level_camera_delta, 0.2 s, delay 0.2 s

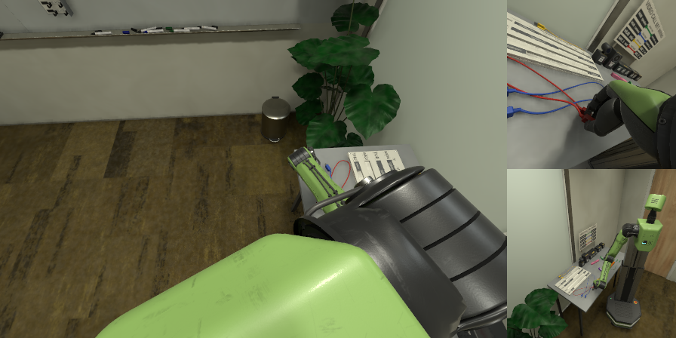R 267 801 301, 7 99 -9, 82 -11 -56, 7, tips 15 36 124, 24 58 125, 6 58 125, -10 42 57. Base. Head -28 62. Camera 840, 0 88 47, 100 0 0

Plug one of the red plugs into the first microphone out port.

R502484514506496501493t503522491i497488495m500489495r500501499 B500500500
